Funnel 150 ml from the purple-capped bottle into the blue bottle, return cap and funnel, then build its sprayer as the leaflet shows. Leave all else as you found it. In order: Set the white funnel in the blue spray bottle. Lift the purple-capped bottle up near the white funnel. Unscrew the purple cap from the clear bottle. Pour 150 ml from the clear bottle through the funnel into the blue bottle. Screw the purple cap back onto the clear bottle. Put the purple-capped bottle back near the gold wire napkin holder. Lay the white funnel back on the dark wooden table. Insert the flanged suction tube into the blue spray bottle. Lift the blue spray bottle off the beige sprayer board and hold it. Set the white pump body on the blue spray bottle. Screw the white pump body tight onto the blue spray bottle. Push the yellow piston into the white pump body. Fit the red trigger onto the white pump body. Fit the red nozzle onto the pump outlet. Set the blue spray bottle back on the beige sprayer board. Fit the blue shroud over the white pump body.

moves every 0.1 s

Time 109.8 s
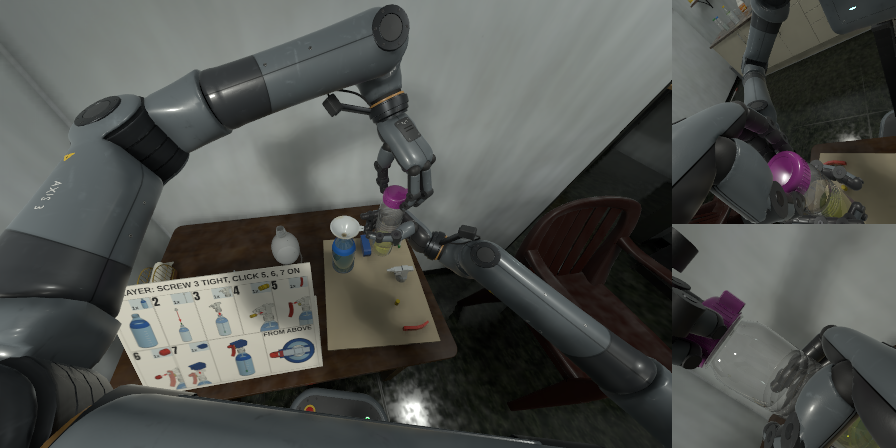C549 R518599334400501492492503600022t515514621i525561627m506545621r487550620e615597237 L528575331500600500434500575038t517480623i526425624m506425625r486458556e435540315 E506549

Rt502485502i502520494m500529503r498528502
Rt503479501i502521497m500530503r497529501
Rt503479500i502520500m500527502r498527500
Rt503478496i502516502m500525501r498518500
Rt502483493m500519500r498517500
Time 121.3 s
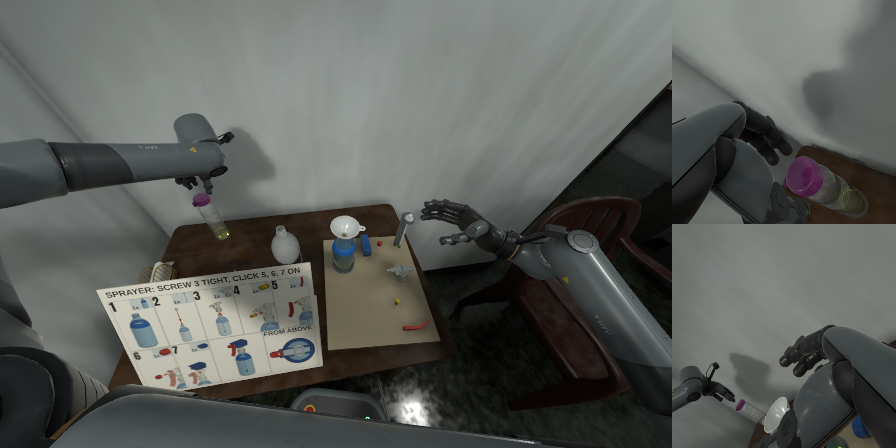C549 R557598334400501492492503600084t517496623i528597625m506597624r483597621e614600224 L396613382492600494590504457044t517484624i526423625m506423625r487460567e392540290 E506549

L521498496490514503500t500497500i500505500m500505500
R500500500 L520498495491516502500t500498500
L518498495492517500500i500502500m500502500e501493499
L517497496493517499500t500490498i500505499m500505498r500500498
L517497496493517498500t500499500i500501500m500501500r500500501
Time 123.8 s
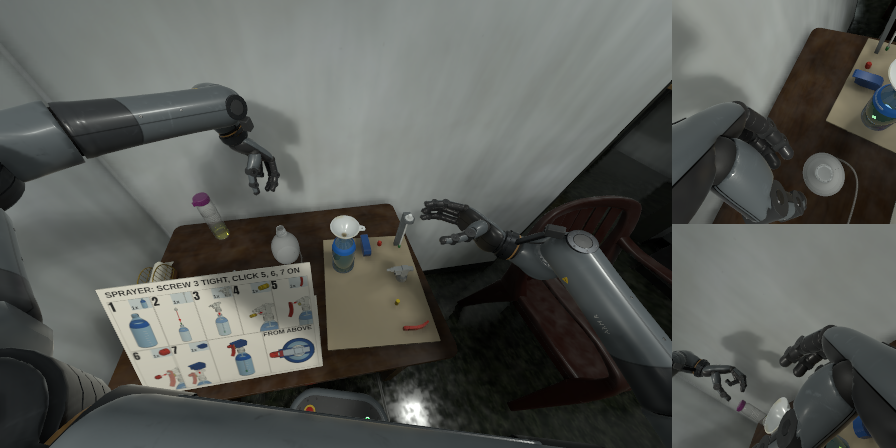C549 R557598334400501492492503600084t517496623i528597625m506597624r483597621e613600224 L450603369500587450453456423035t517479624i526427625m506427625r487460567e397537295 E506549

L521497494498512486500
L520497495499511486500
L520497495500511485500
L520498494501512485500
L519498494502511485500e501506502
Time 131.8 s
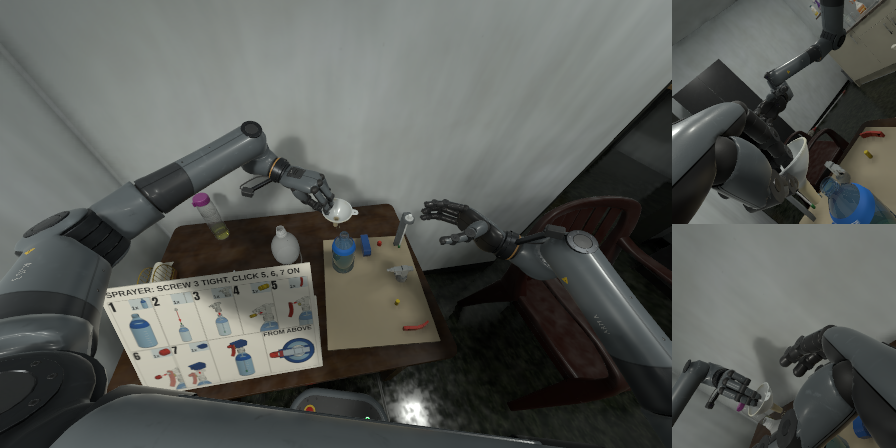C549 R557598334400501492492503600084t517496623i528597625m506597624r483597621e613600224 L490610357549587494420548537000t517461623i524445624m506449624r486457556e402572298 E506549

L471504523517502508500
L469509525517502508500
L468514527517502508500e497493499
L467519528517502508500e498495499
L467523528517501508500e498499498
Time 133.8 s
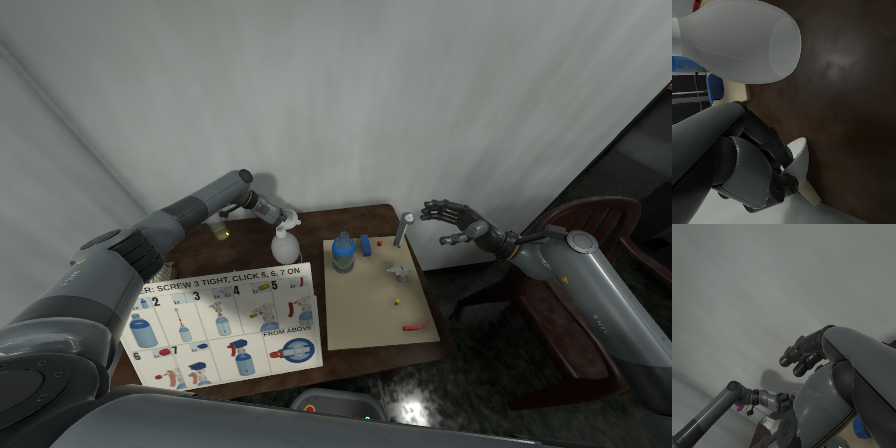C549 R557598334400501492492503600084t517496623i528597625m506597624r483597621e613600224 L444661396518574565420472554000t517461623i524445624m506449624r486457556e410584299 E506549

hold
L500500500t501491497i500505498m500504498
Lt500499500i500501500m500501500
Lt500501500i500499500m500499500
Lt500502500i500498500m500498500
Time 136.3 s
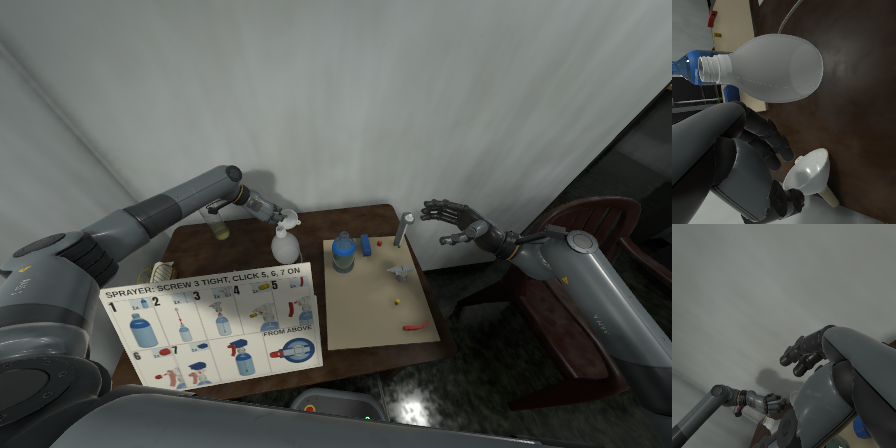C549 R557598334400501492492503600087t517495623i528599625m506598624r483593621e613600225 L442650389517574565420472553029t516476623i526431624m506430624r487460566e397578292 E506549

Rt500492499m500508500r504447470
Rt500493499i500505499m500508500r503453452
Ri500504499r501476455
Rr500493476
hold
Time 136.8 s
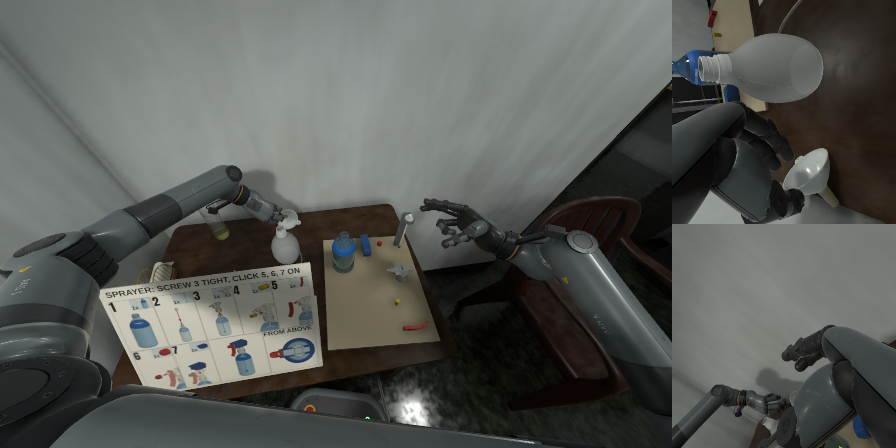C549 R557598334400501492492503600096t517487622i529606623m506607625r487540570e613600224 L442650389517574565420472553029t516476623i526431624m506430624r487460566e397578292 E506549

Rr500500496
hold
hold
hold
hold
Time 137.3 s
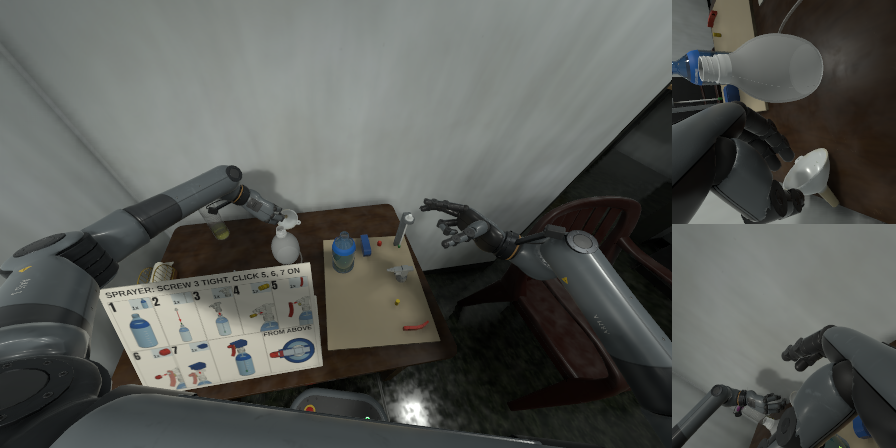C549 R557598334400501492492503600096t517487622i529606623m506607625r487540567e613600224 L442650389517574565420472553029t516476623i526431624m506430624r487460566e397578292 E506549

R500500502501500496500t500507502i500499501m500498500 L500493498
R500501505501499491500t500513502i499493501m500493500 L499485495
R500501508502499486500t500517501i499489501m500488500 L500474494498497500500
R500502510502499483500t500513500i499486501m500488500 L503465493496494499500
R499502512502499482500t500510500i499488500m500488500e516475515 L508459495493491498500
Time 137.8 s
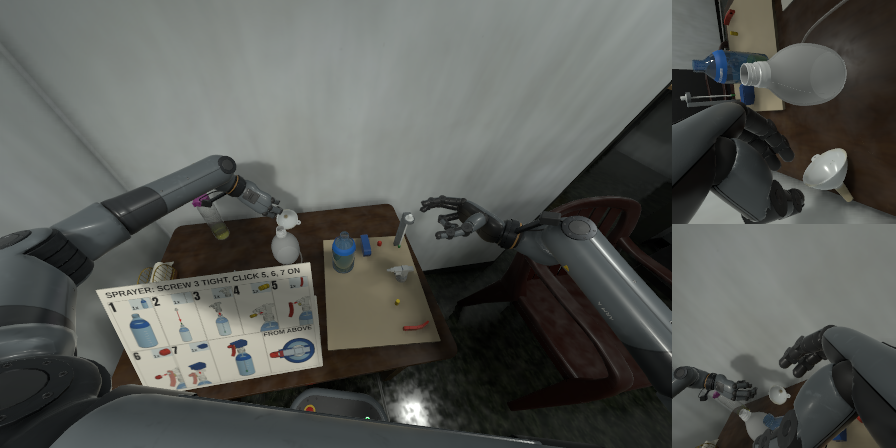C549 R557600338403523490491502600072t517505624i528593625m506595625r487540567e618594229 L442637386514576563417474549029t516476623i526431624m506430624r487460566e393573289 E506549

R499503512502499481500t500511500i499488500m500488500 L511458497491488497500
R499503513503499481500t500514500i499489500m500488500 L512458497490486497500e496477503
R499503514503500481500t500515500i499488500m500488500 L512459496489485497500
R498504514503500481500i499488500m500488500 L512459495490485497500
R498504514502499481500t500502500i499490500m500488500 L513460494490486497500
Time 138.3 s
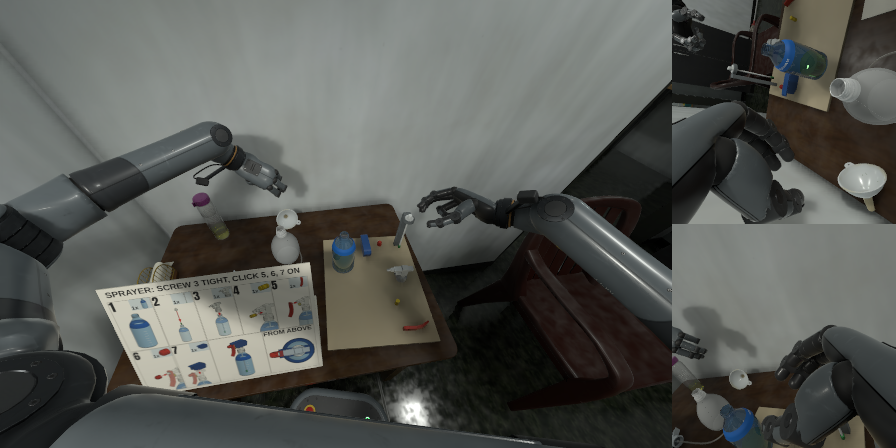C549 R557603346417555491489500599037t517522624i526575625m506576625r487540567e624581238 L449615384503586550405486529029t516476623i526431624m506430624r487460566e390562289 E506549

R498504515502499481500t500501500i499495500m500495500 L514460494490486497500
R498504515503500481500t500498500i500499500 L514460494490485497500
R498504515503500481500t500506499i500497499m500498499r500500499 L514460493491485497500
R497504514503499481500t500501500i500499500m500497500r500500499 L513461492491485497500e501482502
R497505514503499481500t500504499i500497499m500497499 L513462492491485497500e501481500
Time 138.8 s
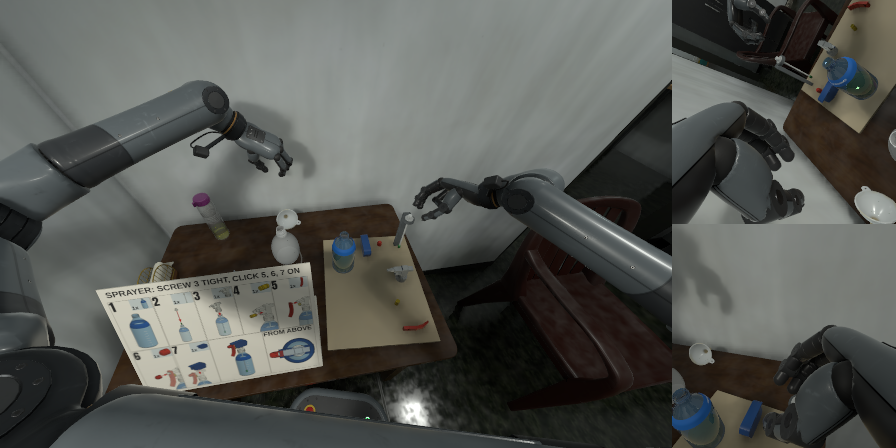C549 R556606354441581493487499599030t517524623i526570624m506571624r487540566e624574249 L456594380496594534400495503029t516476623i526431624m506430624r487460566e390553290 E506549

R497505514502499481500t501510498i500494499m500495499r500500498 L513464492491485496500
R497505514502499481500t499500500i500500501m500500501r500500501 L513465492491485496500
R497504514503499481500t500498501i500502501m500501501 L513465492492484497500
R497505513503499481500 L512467492492484497500
R497505512503499481500 L511469492492485496500
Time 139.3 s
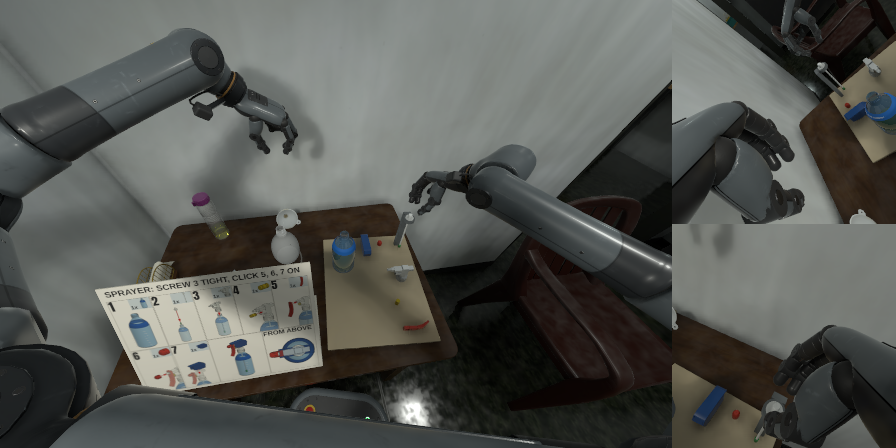C549 R556609361473596496485500599029t517524624i526570625m506570625r487540567e620573261 L462575375494598518403499474029t516476623i526431624m506430624r487460566e392545291 E506549

R497505512503499481500t500499500 L510471492492485496500
R497505511503499482500 L509472492492484496500
R497504508502499485500 L508474493493484496500
R498502505501500489500 L507477494493485496500
R499501503501500494500 L505482495494488497500
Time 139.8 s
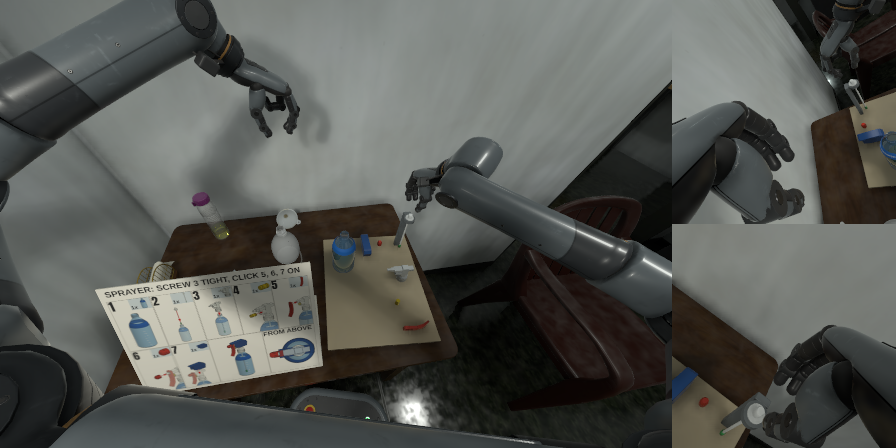C549 R556611366500600500484500599030t517524624i526570625m506570625r487540567e615574270 L467562371499600503414500448029t516476623i526431624m506430624r487460566e393540292 E506549

L503488497496491498500
L502494499
L501499500499499499500
L500500500
hold
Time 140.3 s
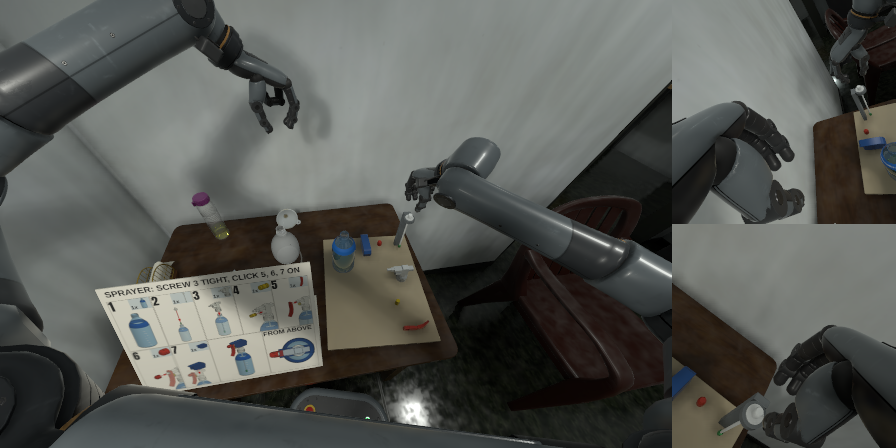C549 R556611366500600500484500599030t517524624i526570625m506570625r487540567e615574271 L468559370500600500418500443029t516476623i526431624m506430624r487460566e393538292 E506549

R500501500
R501506500
R501513501
R501519502
R501522502
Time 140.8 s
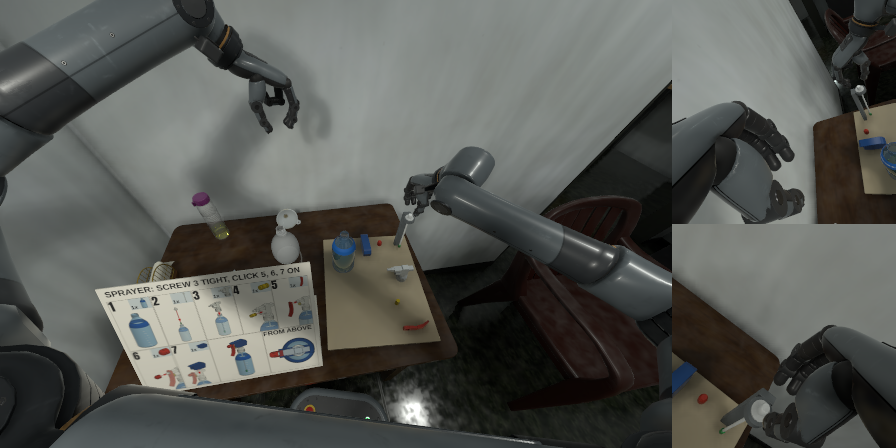C549 R556617367500600500484500599030t517524624i526570625m506570625r487540567e614576270 L468559370500600500418500443029t516476623i526431624m506430624r487460566e393538292 E506549

R501521502
R500518500
R500512500
R500508500
R500504500
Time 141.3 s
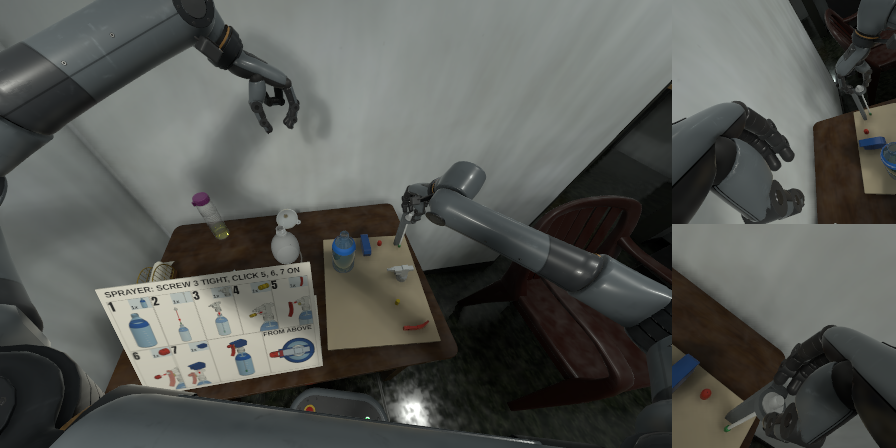C549 R556624368500600500484500599030t517524624i526570625m506570625r487540567e613579270 L468559370500600500418500443029t516476623i526431624m506430624r487460566e393538292 E506549

hold
hold
Rt500505500i499494500m500495500
hold
Rt500505500m500494500
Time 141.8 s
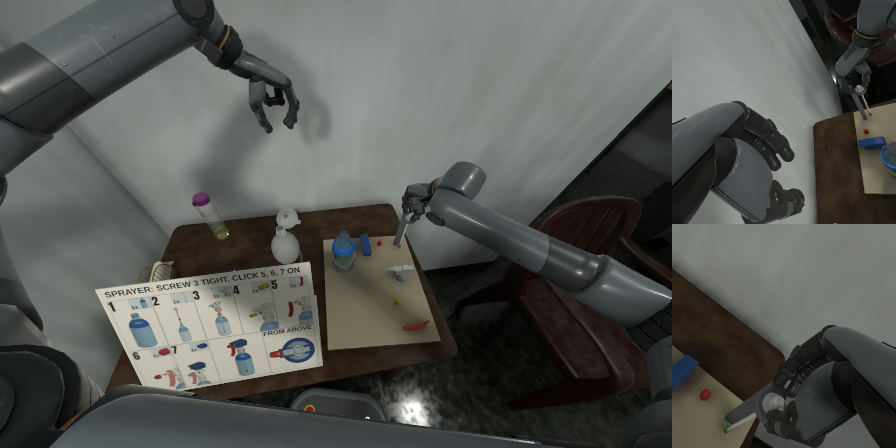C549 R556624368500600501484499599022t517528624i525566625m506566625r487540567e613580270 L468559370500600500418500443029t516476623i526431624m506430624r487460566e393538292 E506549

Rt500504500i499493500m500494500
Rt500504500i499494500m500494500
Rt500504500i499493500m500494500
Rt500504500i499492499m500494500
Rt499500500i499493500m500494500
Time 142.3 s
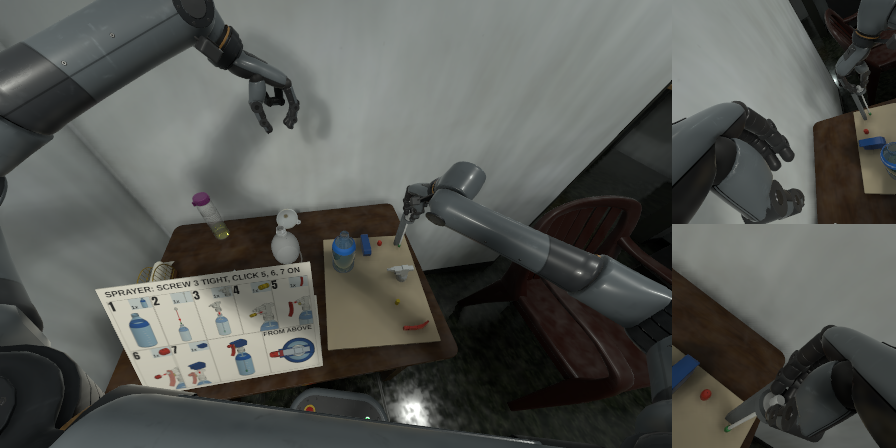C549 R556624368500600500484500599009t517532624i524557625m506557625r487540567e613580270 L468559370500600500418500443029t516476623i526431624m506430624r487460566e393538292 E506549

Rt500499500i499493500m500494500
Rt500505499i500498499m500498499
Rt501514496i500496497m500496497r500500498
Rt502522493i500494496m500494495r500500497
Rt503522492i499492496m500492495
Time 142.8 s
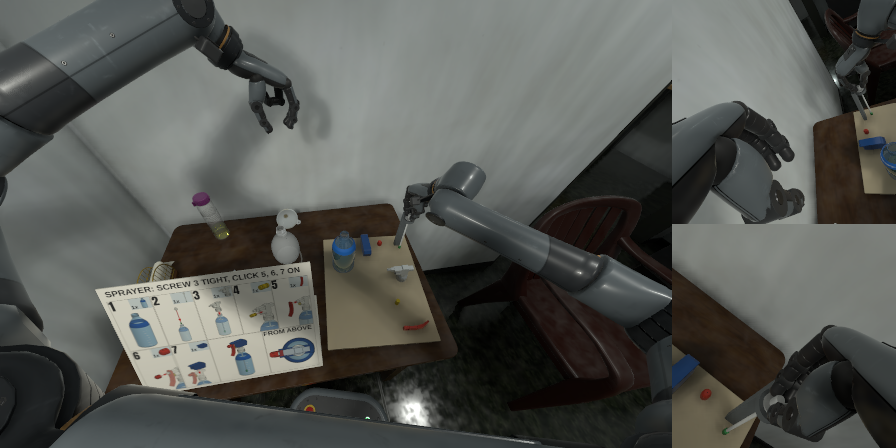C549 R556624368500600500484500599005t517534623i524556625m506557625r487540565e613580270 L468559370500600500418500443029t516476623i526431624m506430624r487460566e393538292 E506549

Ri499490496m500490495r500500497
R500502500t502518494i499489496m500489495r500500497
hold
Rr500500497
R500500500
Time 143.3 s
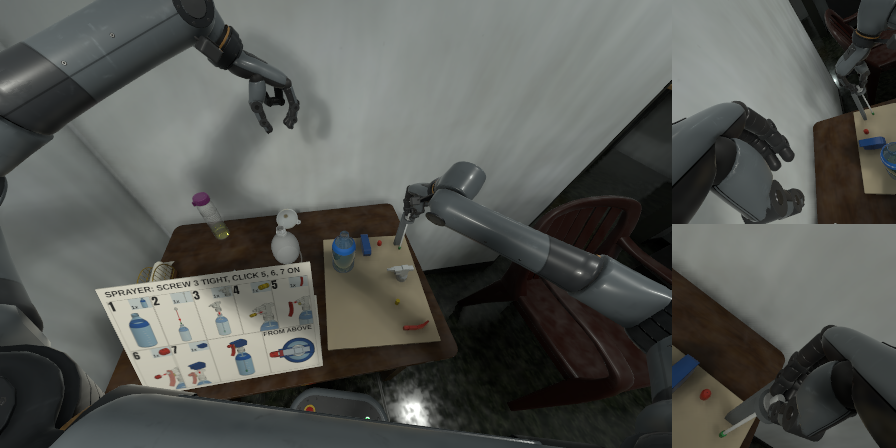C549 R556624368500600501484499599004t517535623i524556625m506557625r487540561e613580270 L468559370500600500418500443029t516476623i526431624m506430624r487460566e393538292 E506549

R500497500
R500488500m500489494r500501497e502491502
R500474500
R500464500
R500460500
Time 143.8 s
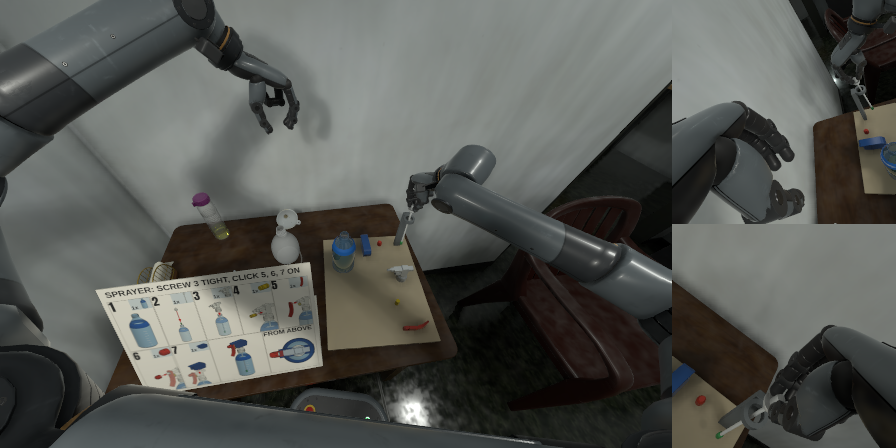C549 R556613367500600500484500599004t517535623i524556625m506557625r487541557e614575271 L468560370500600500418500443029t516476623i526431624m506430624r487460566e393539292 E506549

R500458500t503517494r500501499
R500457500
R500457500
R500457500
R496459498
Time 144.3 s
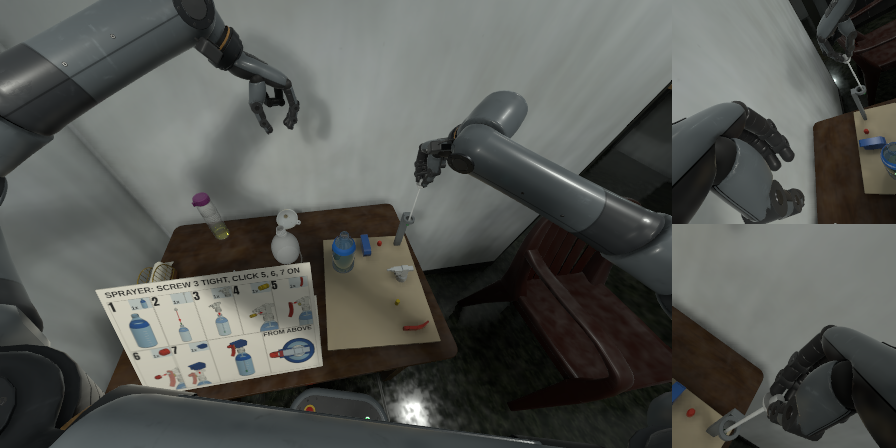C549 R556590367500600501484499599004t517535623i524556625m506556625r486542557e615566274 L468560370500600500418500443029t516476623i526431624m506430624r487460566e393539292 E506549

R488462495499500500500
R475469492t501515495i499490496m500491495r500501500e493486513
R462479488t502511497i499490496m500498499
R454490485i499489496m500504503
R451498484t503512496i499488495m500503502
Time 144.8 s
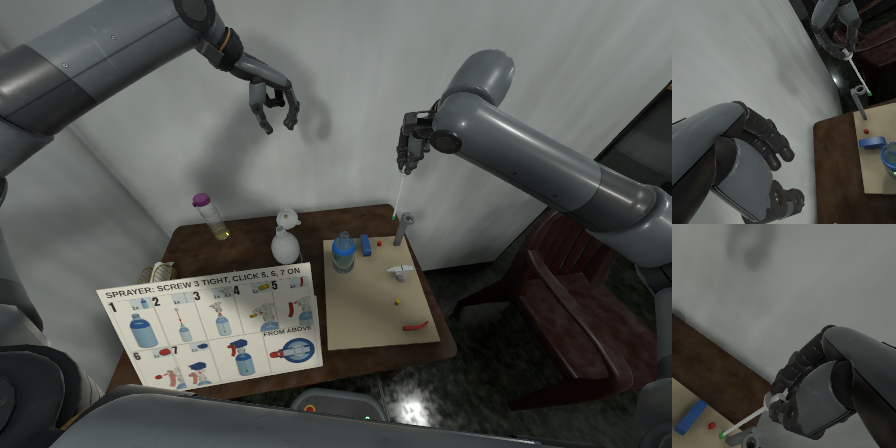C549 R538579361500600500484500599001t516536623i524557625m506550622r486543557e610562282 L468560370500600500418500443029t516476623i526431624m506430624r487460566e393539292 E506549

R451503484t503514495i499487495m500501501
R451506484t503516494i499486494m500497498
R452508484
R452510484t504516494i499484494m500497499
R457509485
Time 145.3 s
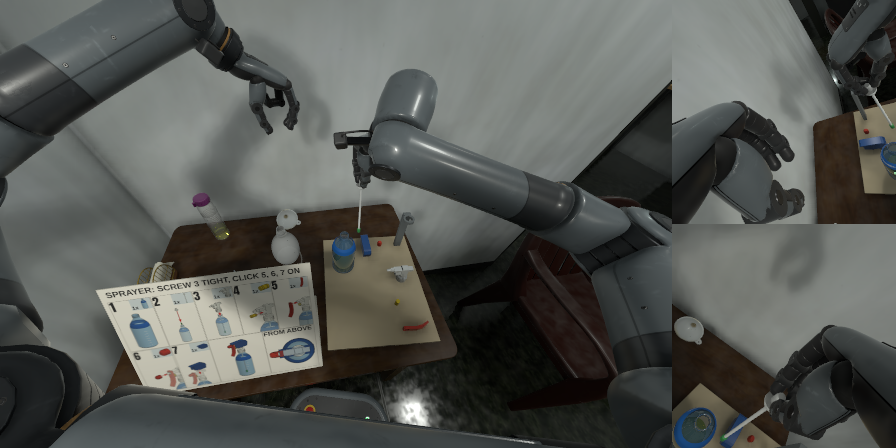C549 R512583353500600500484500599000t516537623i524557625m506549622r486543557e597565293 L468560370500600500418500443029t516476623i526431624m506430624r487460566e393539292 E506549

R466506488
R479504493
R492502497
hold
hold
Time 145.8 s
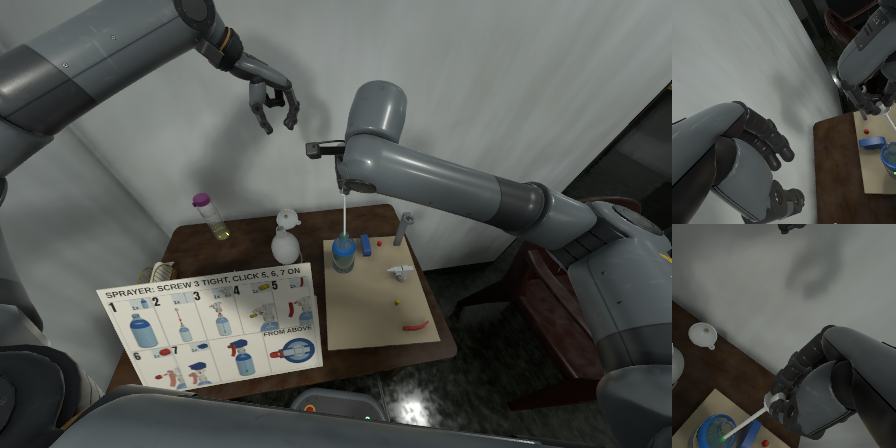C549 R505584350500600500484500599000t516537623i524557626m506549622r486543557e591566296 L468560370500600500418500443029t516476623i526431624m506430624r487460566e393539292 E506549

hold
R503503501507500501500
R506505501512500503500e515506489
R505504500509500503500
R503502499
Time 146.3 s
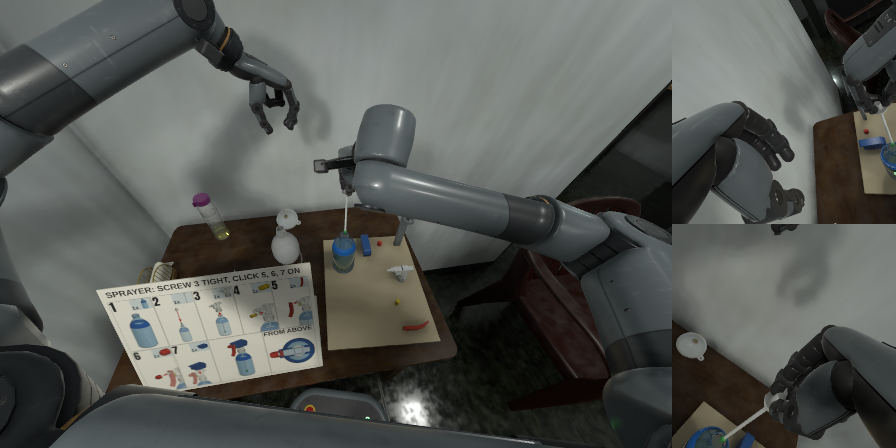C549 R506586351497599512484488598000t516537623i524557626m506549622r486543557e595567293 L468560370500600500418500443029t516476623i526431624m506430624r487460566e393539292 E506549

Ri499483493m500500501
hold
hold
hold
R500503500
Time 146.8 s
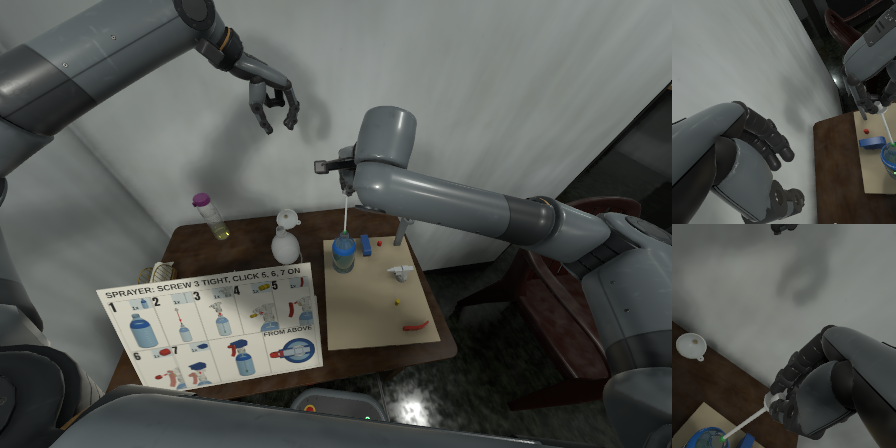C549 R507586351497599511484488598000t516537623i524557626m506549623r486543557e595568293 L468560370500600500418500443029t516476623i526431624m506430624r487460566e393539292 E506549

R499508500
R499516500
R499525500
R500534500
R501541499t505516495i499482493m500500499
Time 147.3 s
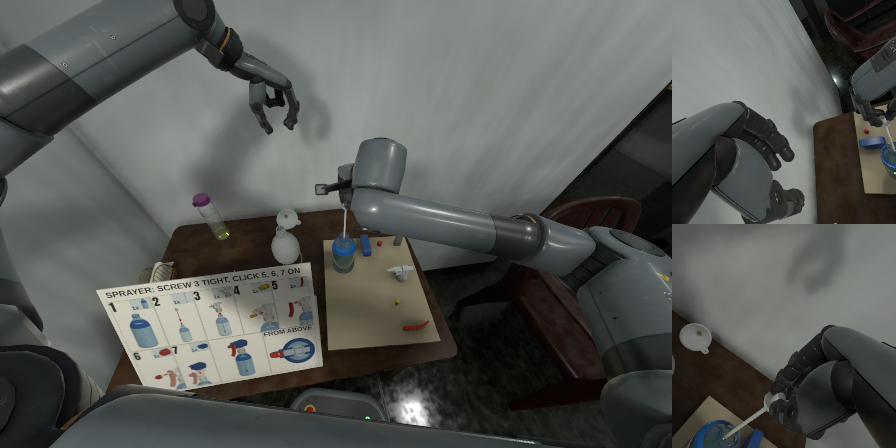C549 R506599351497599511484488598000t516537623i524557626m506549623r486543557e596573291 L468560370500600500418500443029t516476623i526431624m506430624r487460566e393539292 E506549

R500544499e502517492
R500544500e502516492
R500543500e500517492
R500541499e499517492
R500531500t504510497i499485494m500503502
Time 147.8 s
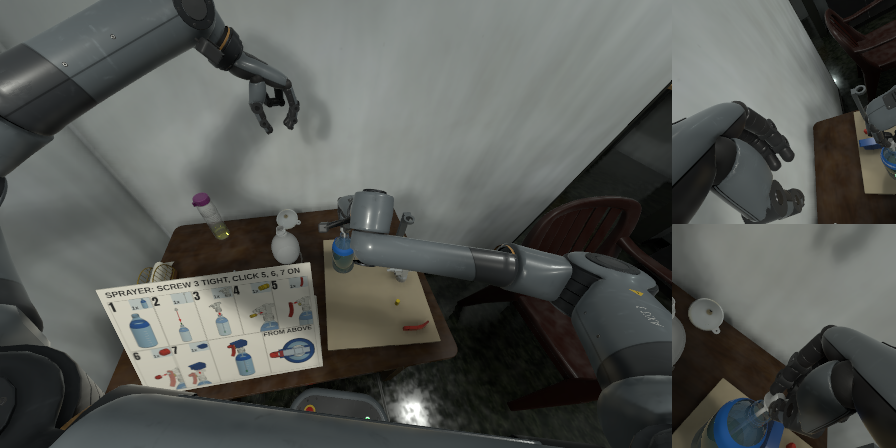C549 R506622351497599511484489598000t517537623i524557626m506549622r486543557e596582287 L468560370500600500418500443029t516476623i526431624m506430624r487460566e393539292 E506549

R500519500
R500511499
R500507500i499486494m500501500
Rt504512496m500499499
Rt504514495i499485494m500498499
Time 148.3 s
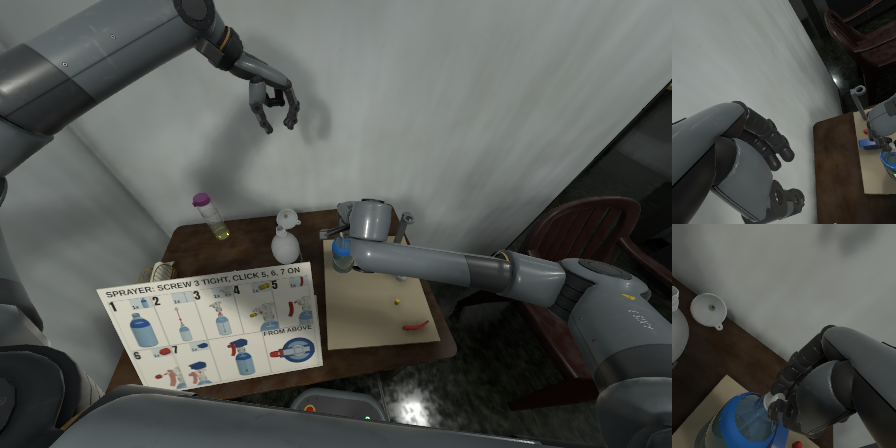C549 R506625351497599512484488598001t517536623i524557625m506551623r486543557e596585286 L468560370500600500418500443029t516476623i526431624m506430624r487460566e393539292 E506549

Rt504516494i499483493m500497498
Rt504517494
Rt503513496i499487495m500498499
Rt501504499i500495499m500500501
Rt500499500i500501500m500502501
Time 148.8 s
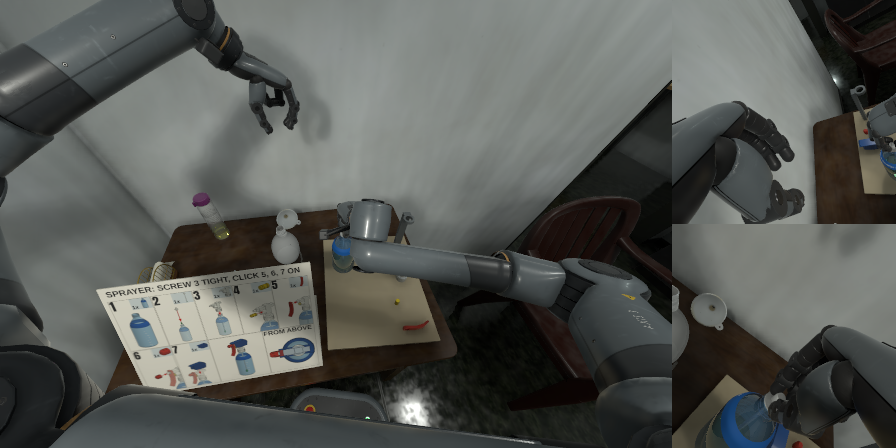C549 R506625351497599512484488598001t517536623i524558626m506550623r486543557e596585286 L468560370500600500418500443029t516476623i526431624m506430624r487460566e393539292 E506549

Rt500498500i500501500m500503501
Rt500497500i500502499m500503500
Rt501496500i500502499m500504500
Rt501493501i501507500m500509501r500499501
Rt500485501i501511499m500517501r500499505
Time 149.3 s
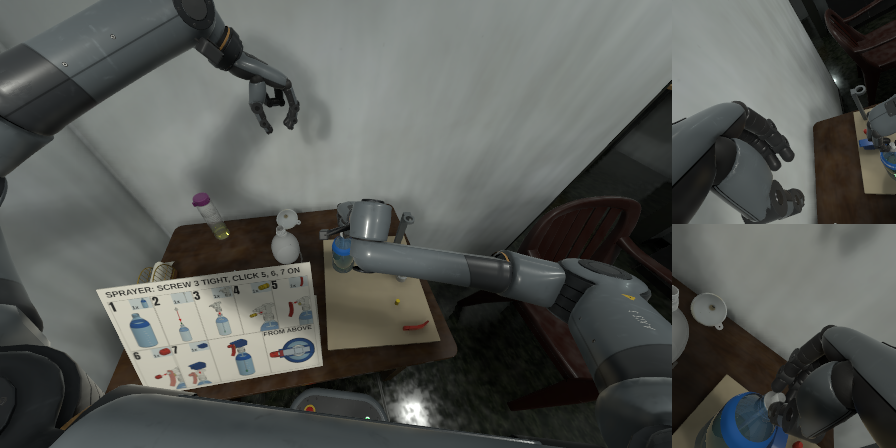C549 R506625351497599512484488598009t517534622i525563625m506557623r486543557e596585286 L468560370500600500418500443029t516476623i526431624m506430624r487460566e393539292 E506549

Rt500478501i501513500m500518502
Rt500478500m500513501r500499505
Rt500492500i500504500r500499505
Rt500503500
R500500499r500499504
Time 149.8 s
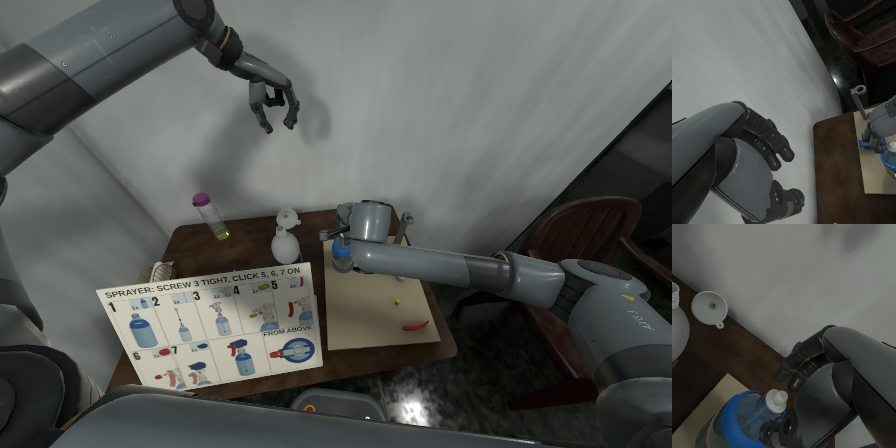C549 R506626351497599511484488598040t517516623i526573625m506573625r487541565e596585286 L468560370500600500418500443029t516476623i526431624m506430624r487460566e393539292 E506549

R500503499t500506500
R500507500
R500509500
R500508500
hold
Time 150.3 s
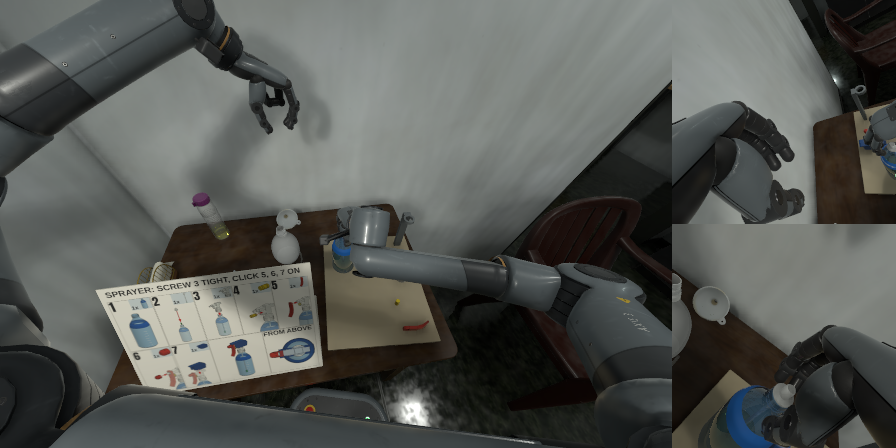C549 R506630351497599511484488598036t517520623i526573625m506573625r487540567e595586285 L468560370500600500418500443029t516476623i526431624m506430624r487460566e393539292 E506549

R500501500
hold
hold
Rt500504500i500495500m500495500
hold
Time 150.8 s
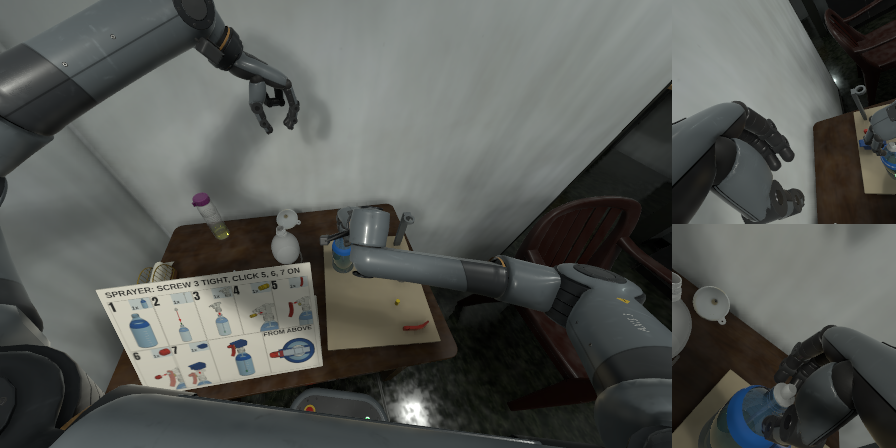C549 R506630351497599511484488598032t517522623i526571625m506571625r487540567e595586285 L468560370500600500418500443029t516476623i526431624m506430624r487460566e393539292 E506549

Rt500504500i500495500m500495500
Rt500504500i500495500m500495500
Rt500504500i500495500m500495500
Ri500495500m500495500
Rt500504500i500499500m500495500
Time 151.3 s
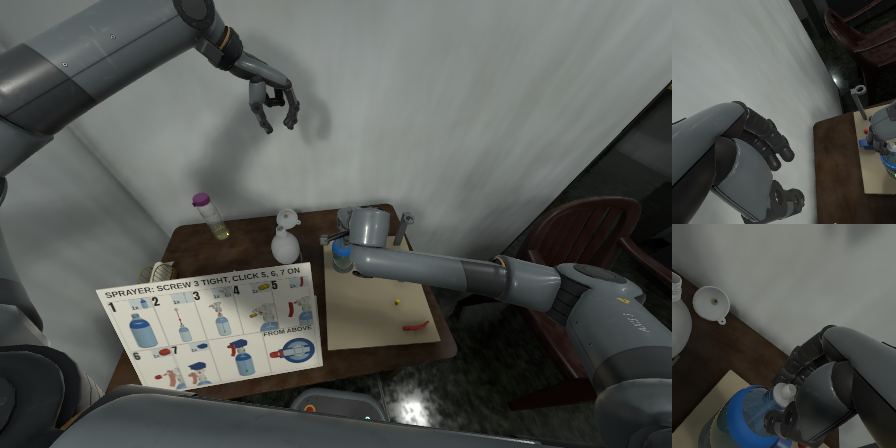C549 R506630351497599511484488598021t517526624i525565625m506563625r487540567e595586285 L468560370500600500418500443029t516476623i526431624m506430624r487460566e393539292 E506549

R500500499t500499500m500495500
Rm500495500
Rt500507499i500495499m500497499
Rt501519495i499490497m500494496r500500497
Rt502521494i499490497m500494496
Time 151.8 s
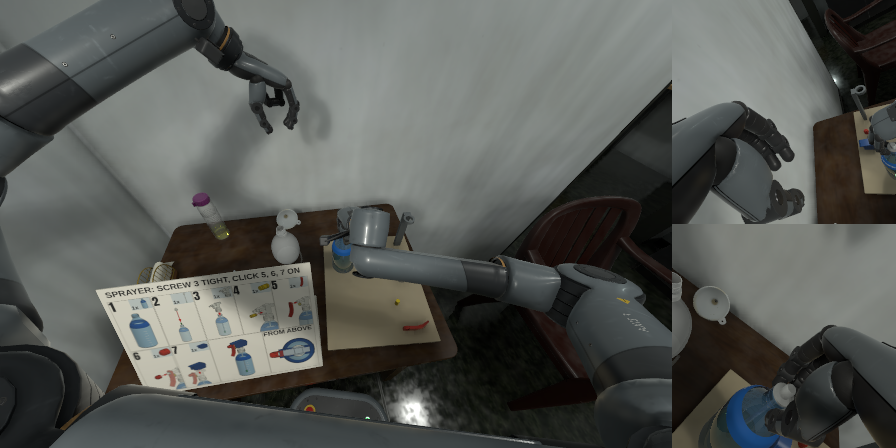C549 R506630351497599511484488598017t516528623i525564625m506559624r487540565e595586285 L468560370500600500418500443029t516476623i526431624m506430624r487460566e393539292 E506549

Rt502521494i499489497m500492496r500500497
Rt503521493i499487496r500500497
Rt503521493m500492496r500500497
Rt503522493m500491496
Ri499486496r500500497
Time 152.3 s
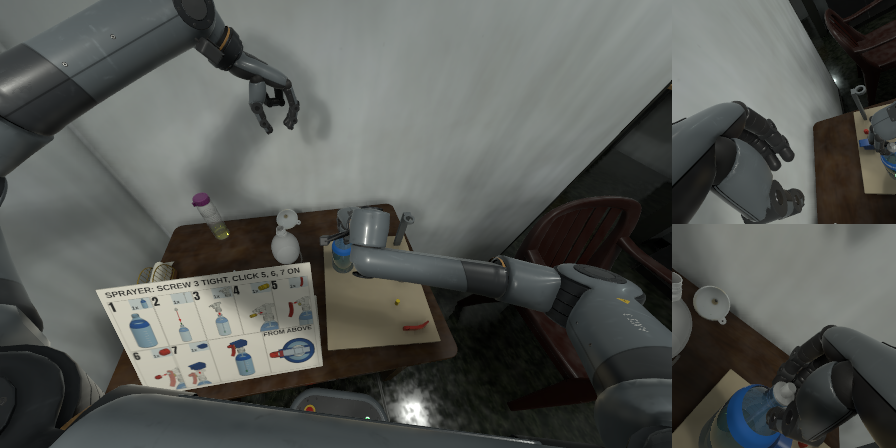C549 R506630351497599511484488598016t516530623i525565625m506559624r487540561e595587285 L468560370500600500418500443029t516476623i526431624m506430624r487460566e393539292 E506549

R500499500t504523492i499485495
R500498500r500501497
R500495500t504524491m500491495
R500493500i499484495r500501498
R500491500t504525490i499484494m500490495r500501498
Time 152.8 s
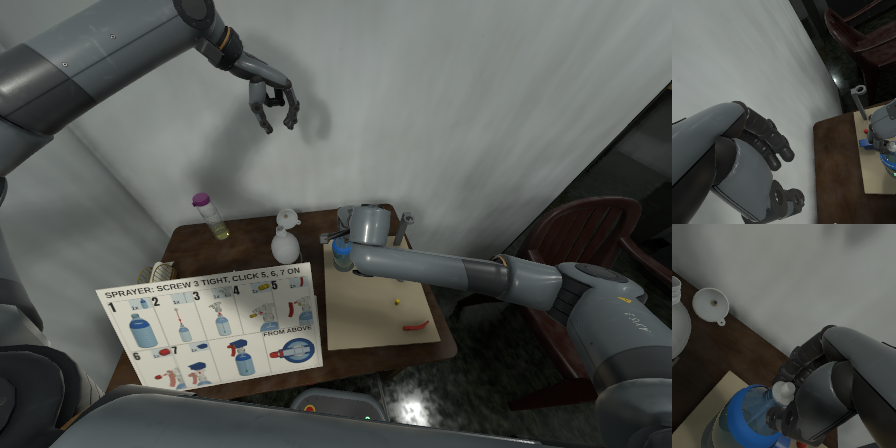C549 R506628351497599511484488598015t517530623i525565625m506559623r487542558e596586285 L468560370500600500418500443029t516476623i526431624m506430624r487460566e393539292 E506549

R500488500i499483494
R500488500t504528489i498482493m500489495r500501499
R500491500
R500494500
hold
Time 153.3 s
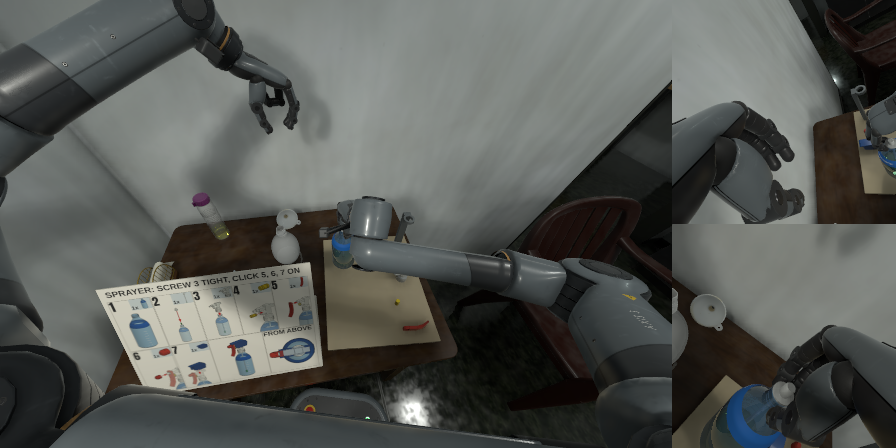C549 R506624351497599511484488598015t517530623i525564625m506558624r486543556e596584286 L468560370500600500418500443029t516476623i526431624m506430624r487460566e393539292 E506549

hold
hold
R500497499e501495501 L500498499e500496499
R500492499e501490501 L500493499e500491499
R500485500e500484500 L500486500e500485500
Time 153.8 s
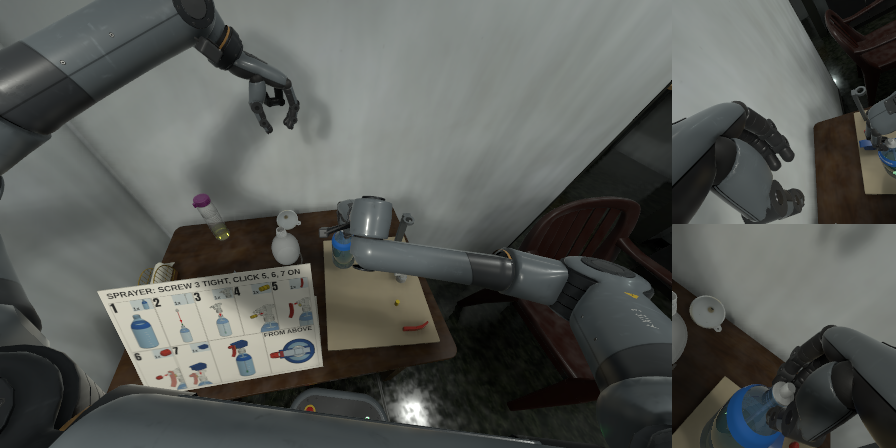C549 R506624351497599511484488598015t516530623i525564625m506558624r486543556e596584286 L468560370500600500418500443029t516476623i526431624m506430624r487460566e393539291 E506549

R500479500e500479500 L500479500e500479500
R500474499e500476501 L500474499e501476500
R500473499e501477501 L500473499e501478500
R500475500e500479501 L500476499e501479501
R500478500e500480500 L500480500e500480500
